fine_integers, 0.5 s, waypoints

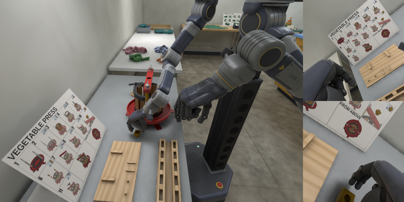R 490 68 48, 0 0 -100, 92 -38 0, 46, tips 15 16 124, 24 77 125, 7 77 125, -10 40 66, -22 39 60. L 364 381 363, 0 -1 -100, -97 26 0, 30, tips 15 -16 124, 15 -78 125, 6 -44 74, -10 -40 66, -21 -39 59. Base. Camera 548 718 666, -17 -82 -55, -98 19 1
49042,6771,4787,-26132,-17432,45,4594,1524,1632,12402,2355,7729,12525,657,7724,12500,-991,4037,6603,-2161,3870,5971,36409,38074,36302,19121,-24886,75,2966,1488,-1616,12415,1456,-7784,12544,609,-4379,7437,-996,-4044,6630,-2121,-3878,5925,0,0,0

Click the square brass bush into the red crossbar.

49061,6806,3244,-26083,-17552,-67,3174,1532,2314,12406,2354,6861,12525,654,6941,12500,-997,4044,6560,-2139,3865,5970,36416,38094,36295,19120,-24883,78,2993,1492,-1605,12414,1445,-7753,12545,607,-4350,7441,-1010,-4045,6616,-2081,-3943,5995,6,-4,-1
